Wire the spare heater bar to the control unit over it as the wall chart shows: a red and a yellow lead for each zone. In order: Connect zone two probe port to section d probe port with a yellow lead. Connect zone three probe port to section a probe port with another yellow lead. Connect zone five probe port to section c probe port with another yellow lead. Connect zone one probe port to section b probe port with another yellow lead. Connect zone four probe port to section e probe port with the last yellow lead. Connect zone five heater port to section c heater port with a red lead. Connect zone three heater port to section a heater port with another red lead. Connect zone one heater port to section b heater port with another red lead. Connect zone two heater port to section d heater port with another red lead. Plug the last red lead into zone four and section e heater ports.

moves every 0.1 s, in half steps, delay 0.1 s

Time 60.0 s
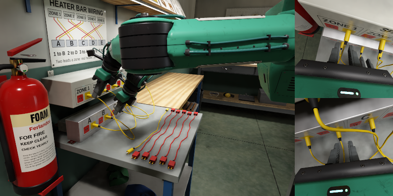C517 R470585466457586526551500586022e553494513 L452560442452587512524500597023e503503345

R583458534500538500500 L549506468500464500500
R583460540500538500500 L549510466498464500500
R582466548500540498500 L547518466498464498500
R579472556500540498500 L545522468500464500500
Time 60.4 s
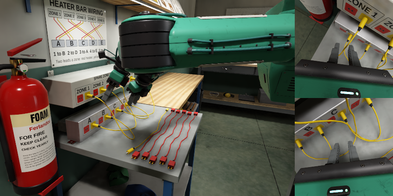C517 R488576474465586536573501568022e558486522 L462562435450587498497500600023e503504343

R577478561500538500500 L545526468500464500500
R576484565500538500500 L545528468498464500500
R574490569500538498500 L541530470498464500500
R572496573498538498500e534494549 L539534469500464500500e502522504
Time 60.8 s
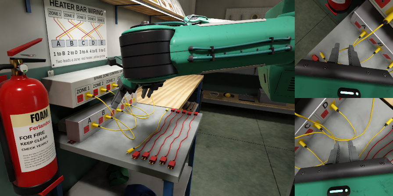C517 R502572485475586544588501548022e563483531 L470568428452587486473500596023e504508343

R569504575500538498500e536496550 L539536469500464500500e502522504
R565510574500538500500 L537538471500464500500e503528506
R561518574500538500500 L535542473500466500500e503530506
R558528572500538500500 L533544473500466498500
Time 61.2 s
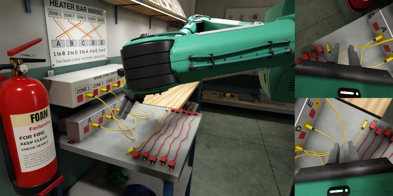C517 R516573502489587549598501521022e571482542 L479576422457587474447500585023e504513343

R554540567500538498500 L530546475498464498500
R549550561500538498500 L526546476498464500500
R540562550500536500500 L524548480500464500500
R529568537500536500500 L520548484500464500500
